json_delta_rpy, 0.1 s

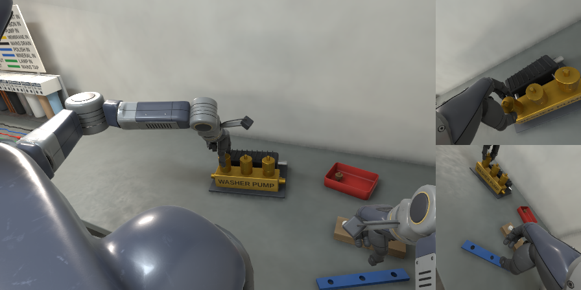R 447 -339 96, 0 0 -100, 84 54 0, 27, tips 15 26 124, 24 68 126, 6 68 125, -10 40 67, -21 39 60. L 596 91 105, 0 0 -100, -91 -41 0, 30, tips 16 -25 124, 24 -71 125, 5 -69 125, -10 -40 63, -21 -40 57. Base. Camera -1 -334 594, 69 51 -51, 54 -84 -11

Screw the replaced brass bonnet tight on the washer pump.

{"right": {"position": {"x": 0.2, "y": 0.3, "z": 0.0}}, "left": {"position": {"x": -0.7, "y": -0.5, "z": -0.2}, "rotation": {"roll": 0.0, "pitch": 0.0, "yaw": -11.4}, "grip": 0.15, "thumb": {"thumb_x": -0.3, "thumb_y": 4.2, "thumb_z": 2.1}, "index": {"index_x": 0.0, "index_y": -2.8, "index_z": 0.9}, "middle": {"middle_x": -0.7, "middle_y": -1.7, "middle_z": 1.0}}}
